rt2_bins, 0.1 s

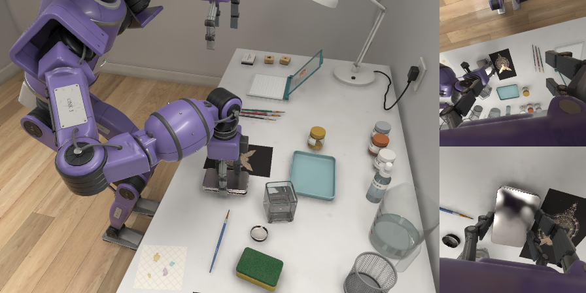R 559 -245 26, 4 -5 -100, -10 99 -5, 80. L 486 -43 350, 0 0 -100, 0 100 0, 128. Camera 713 -870 746, -19 71 -68, 97 26 -1

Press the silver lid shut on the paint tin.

0 129 128 127 130 130 128 124 128 128 128 128 128 128 0
